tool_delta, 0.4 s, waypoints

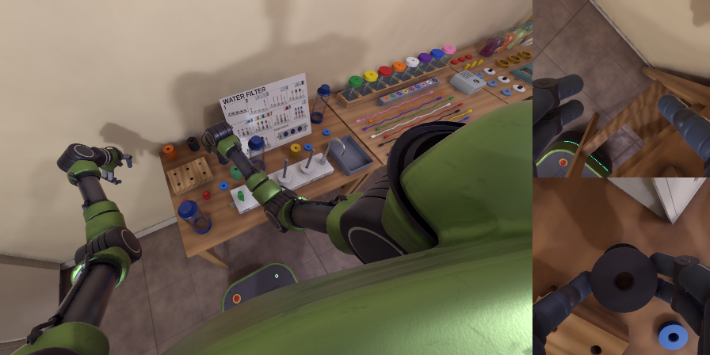R -203 747 556, 9 97 21, 91 0 -42, 42, tips 0 -29 145, 12 30 147, -12 30 147. L -606 731 447, -23 97 9, 38 0 92, 61, tips 0 39 146, 12 -38 146, -12 -39 146. Base. Camera 830, 0 87 50, 100 0 0

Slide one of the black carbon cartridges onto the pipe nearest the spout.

R516577414495494518485t500514496i500488497m500487497 L500500500500500500501t500500500i500500500m500500500 B500500500
